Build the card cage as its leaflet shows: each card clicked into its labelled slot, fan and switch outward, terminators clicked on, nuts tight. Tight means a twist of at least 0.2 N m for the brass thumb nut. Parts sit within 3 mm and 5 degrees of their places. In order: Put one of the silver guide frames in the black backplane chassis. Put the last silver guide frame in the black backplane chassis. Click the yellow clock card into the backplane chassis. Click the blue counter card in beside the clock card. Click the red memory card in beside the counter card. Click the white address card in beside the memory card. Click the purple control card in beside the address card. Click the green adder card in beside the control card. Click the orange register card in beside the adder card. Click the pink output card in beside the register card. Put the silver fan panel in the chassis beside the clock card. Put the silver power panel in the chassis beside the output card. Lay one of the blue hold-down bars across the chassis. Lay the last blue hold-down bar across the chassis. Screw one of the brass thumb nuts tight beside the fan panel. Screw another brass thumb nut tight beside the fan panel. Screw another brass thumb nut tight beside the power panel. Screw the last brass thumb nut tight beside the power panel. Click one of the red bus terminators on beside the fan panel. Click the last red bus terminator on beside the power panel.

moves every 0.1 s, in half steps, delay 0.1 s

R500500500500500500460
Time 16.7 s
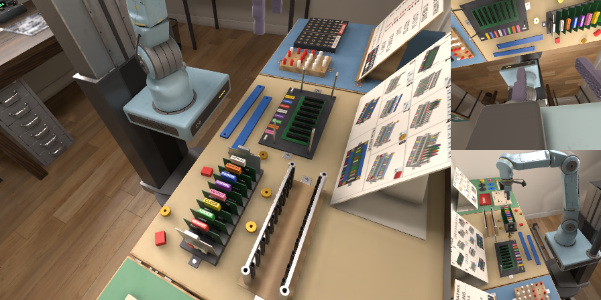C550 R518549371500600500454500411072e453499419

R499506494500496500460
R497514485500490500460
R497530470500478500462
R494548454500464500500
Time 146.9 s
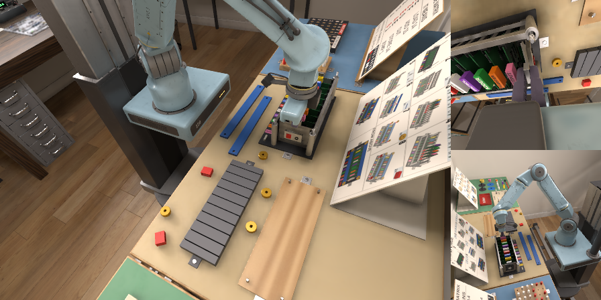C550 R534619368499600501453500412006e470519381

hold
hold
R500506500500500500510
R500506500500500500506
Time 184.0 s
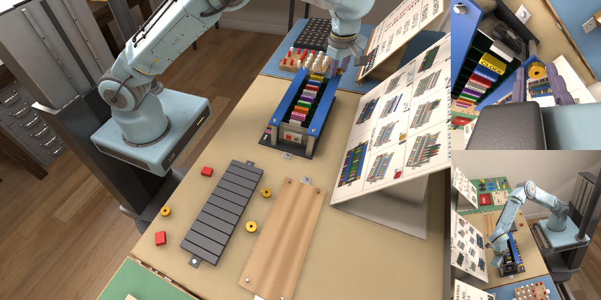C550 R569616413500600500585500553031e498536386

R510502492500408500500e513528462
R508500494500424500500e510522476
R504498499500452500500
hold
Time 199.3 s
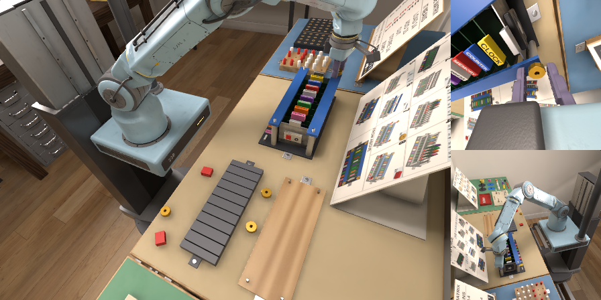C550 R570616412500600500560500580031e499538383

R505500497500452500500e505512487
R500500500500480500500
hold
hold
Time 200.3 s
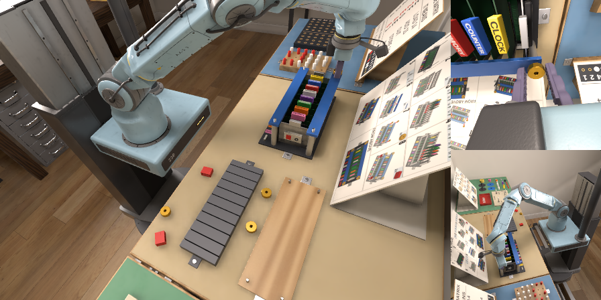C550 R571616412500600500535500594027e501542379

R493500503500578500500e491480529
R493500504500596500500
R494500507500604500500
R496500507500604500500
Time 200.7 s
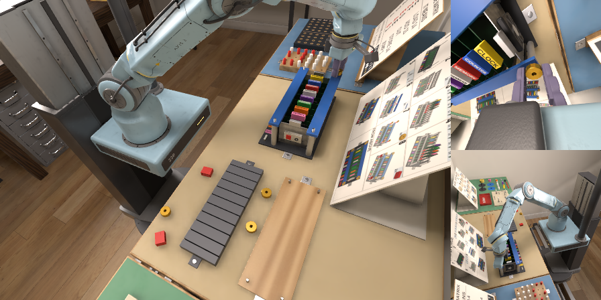C550 R570616413500600500578500562024e499539385

R498500508500602500500
R500498508500604500500
R502498509500606500500
R504498507500606500500
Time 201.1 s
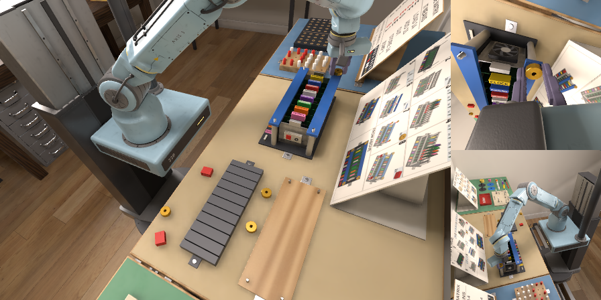C550 R570616416500600500597500477024e498536392

R504498507500606500500
R507498506500608500500
R509498504500612500500
R510498502500612500500
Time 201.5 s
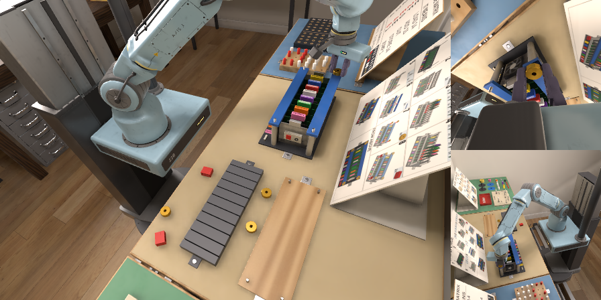C550 R571616418500600500559500419024e498535398

R510498500500612500500
R511498498500610500500
R511498496500612500500
R510498494500612500500
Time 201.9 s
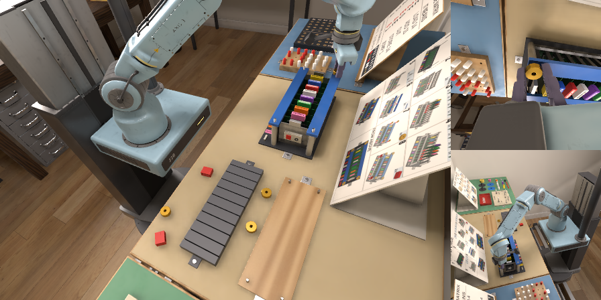C550 R574616418500600500468500405024e499536407

R508498492500610500500
R507498489500610500500
R505498489500616500500
R503498486500618498500
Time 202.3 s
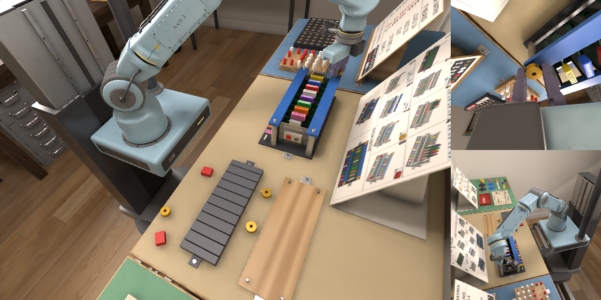C550 R575616417500600500412500452024e499538411

R501496488500618498500e497500520
R497496487500618498500
R494496488500616498500
R492496490500616498500
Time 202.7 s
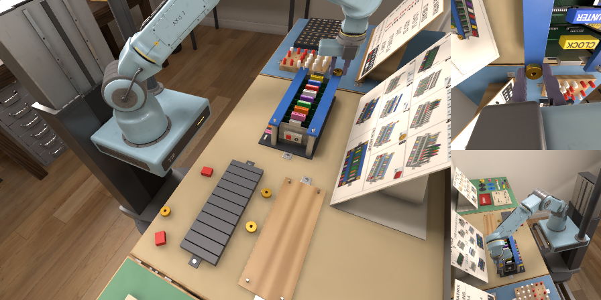C550 R575616414500600500408500539024e499538416

R492496492500618498500
R489496493500618498500
R489496495500616498500
R490494498500602498500
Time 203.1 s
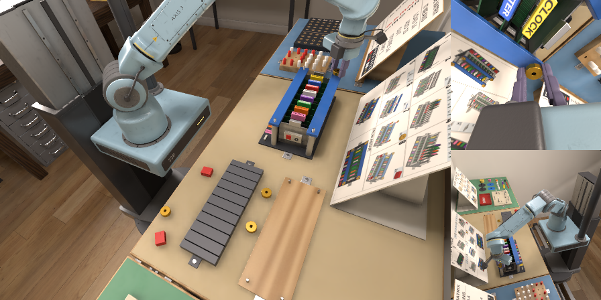C550 R573617413500600500482499598024e497539426

R492494500498582500500
R496494501498552500500
R498494500
R500494498500504498500
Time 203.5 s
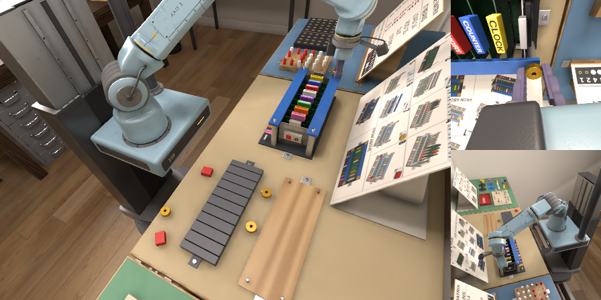C550 R572617413500600500534500594024e496540430

hold
R500494498500500500510
R500494498500500500507
R499494494
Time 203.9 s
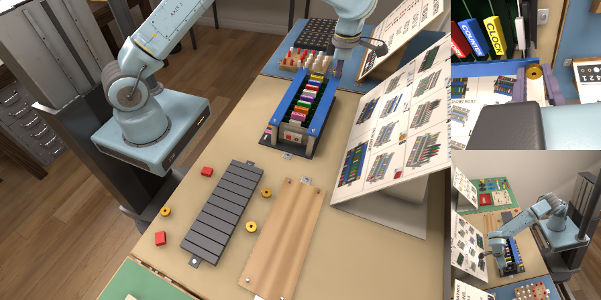C550 R572616413500600500534500594026e496540430

R499502496500484500500
R503504497500458500500
R508502500500432500500
R512500501500408502500
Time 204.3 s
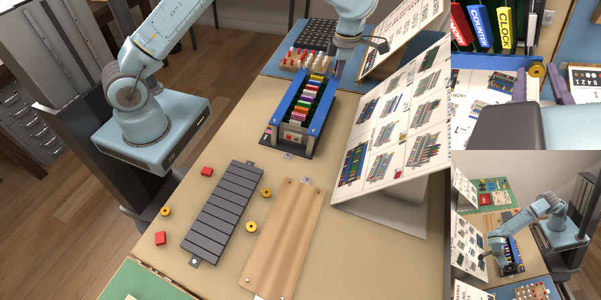C550 R572616412500600500513500599031e496539428

R514502501500396502500
R513500505500394500500
R510500509500394500500
R510500511500394502500
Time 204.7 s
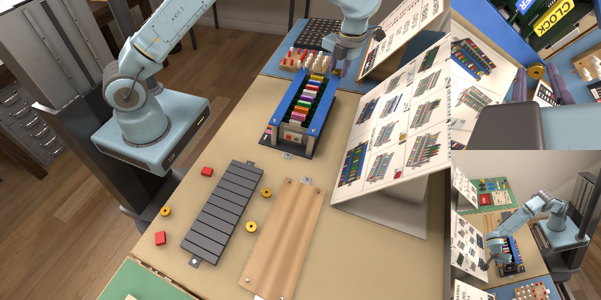C550 R575616413500600500432500573031e498538419

R508500510500392502500
R505500514500394500500
R503500513500404500500
R502500511500424500500
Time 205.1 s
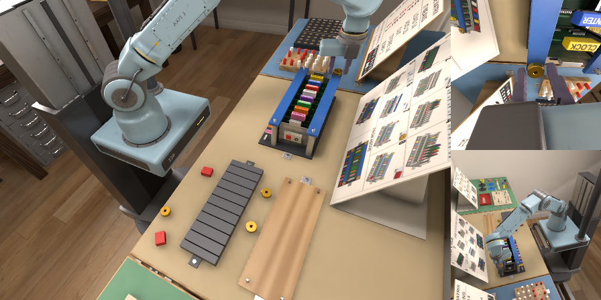C550 R576616415500600500401500512031e499539415

R499500506500454500500
R498500501500480500500
hold
hold
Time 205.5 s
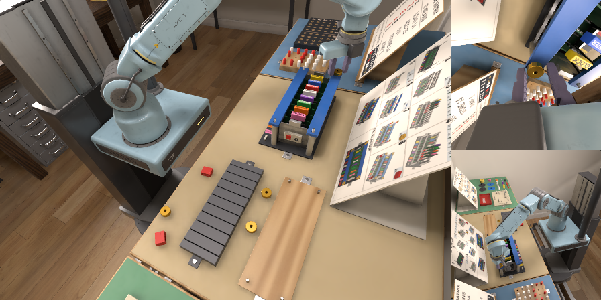C550 R576616416500600500402500482031e499538413

R500500500498502500469
R498500500
R496500499500504500500
R499500498500516500500
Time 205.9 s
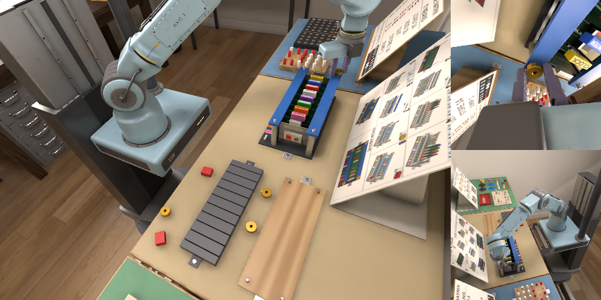C550 R576616416500600500402500483025e499538413

R499500496500530500500
R499500494500546500500
R499500494500558500500
R499500494500554500500
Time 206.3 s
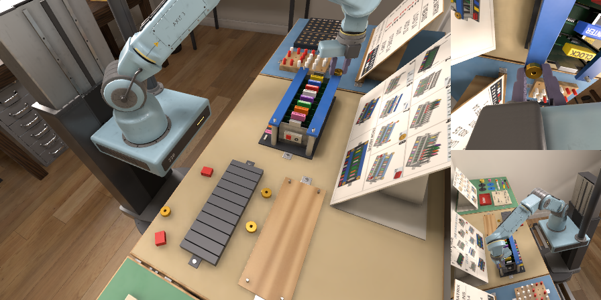C550 R576616415500600500401500510024e499538414

R499498496500540498500
R500498498500524498500
hold
hold
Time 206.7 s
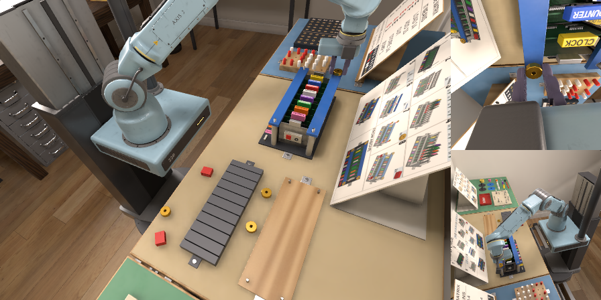C550 R575616414500600500406500534024e498538417

R500500498500516500500
R499498496500530500500
R499498496500536500500
R499498496500536498500
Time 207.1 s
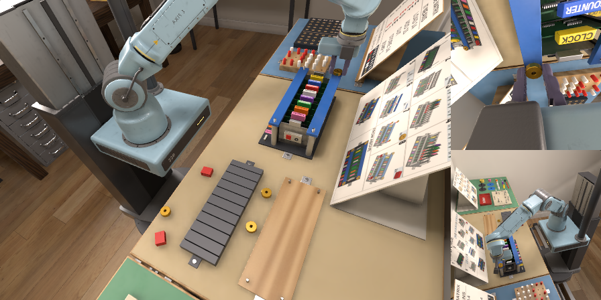C550 R575616414500600500411500546024e498538417

R500498498500524498500
hold
hold
R500498500500502500510
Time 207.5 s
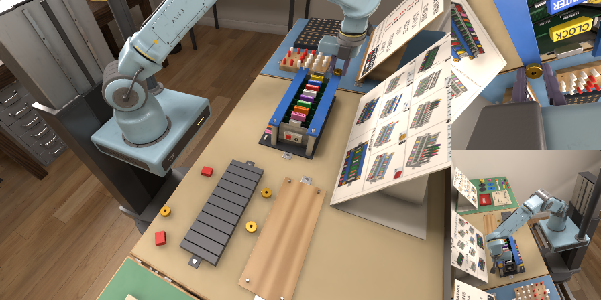C550 R575616414500600500418500557024e498538418

hold
hold
hold
R500500500
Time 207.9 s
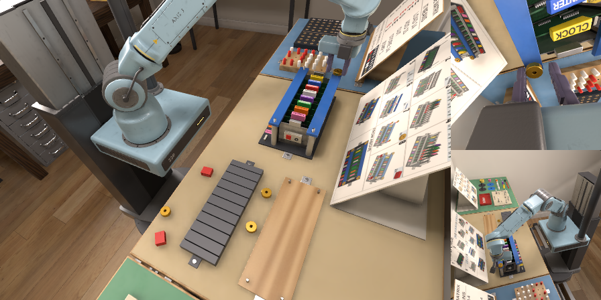C550 R575616414500600500418500558034e498538418

R502492499
R503484497
R496474489500494500500
R486470480500486500500
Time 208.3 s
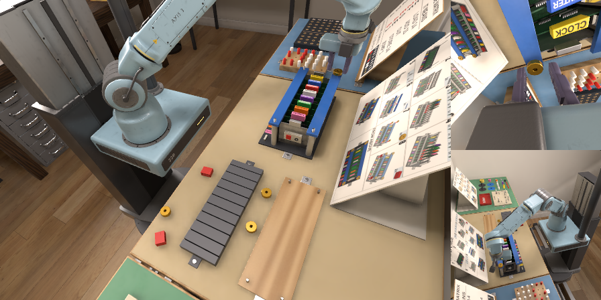C550 R575612413500600500417500556034e497537418

R468478460500470500500
R453492440500454500500
R442498425500444500500
R435500419500440502500
